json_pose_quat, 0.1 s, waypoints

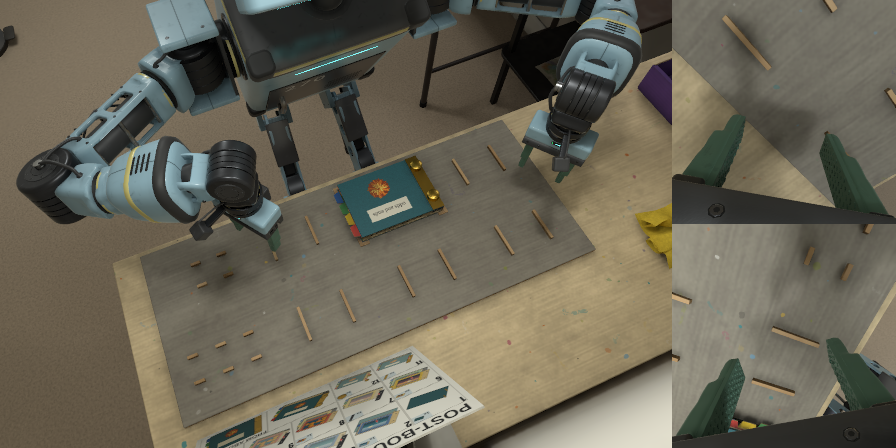R 408 -261 131, 0 0 -100, -83 -56 0, 70. L 490 299 109, 0 0 -100, -81 -59 0, 64. Base. Camera 847 -250 954, -43 14 -89, 39 92 -4
{"right": {"position": [0.408, -0.261, 0.131], "rotation": [0.002, 0.884, -0.468, 0.001], "gripper": 0.070}, "left": {"position": [0.490, 0.299, 0.109], "rotation": [0.001, -0.891, 0.454, -0.001], "gripper": 0.064}, "base": [0.000, 0.000, 0.000]}

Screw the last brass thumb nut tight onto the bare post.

{"done": true}
